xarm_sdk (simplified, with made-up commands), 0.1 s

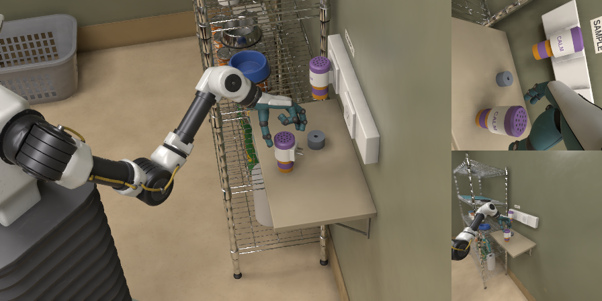R 564 -380 122, -13 -46 -88, 95 -30 1, 78, tips 15 -1 124, 24 92 125, 6 93 125, -10 40 66, -22 39 60. Base. Camera -526 -1239 1457, 50 50 -70, 63 -77 -9
arm.set_servo_cartesian([563.9, -379.6, 121.7, 179.2, 28.4, 72.1])
arm.set_gripper_position(695)
arm.move_thumb(15.1, -1.3, 124.4)
arm.move_index(24.0, 91.6, 125.4)
arm.move_middle(6.0, 92.7, 125.3)
arm.move_ring(-9.8, 40.1, 65.6)
arm.move_little(-21.5, 39.2, 59.7)
base.move(0.0, 0.0, 0.0)

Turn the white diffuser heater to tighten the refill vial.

arm.set_servo_cartesian([561.7, -379.4, 114.5, 179.9, 26.3, 82.5])
arm.set_gripper_position(573)
arm.move_thumb(15.1, 12.7, 125.4)
arm.move_index(23.0, 86.6, 126.4)
arm.move_middle(6.0, 86.7, 125.3)
arm.move_ring(-9.8, 40.1, 63.6)
arm.move_little(-21.5, 39.2, 57.7)
base.move(0.1, -0.2, 0.0)
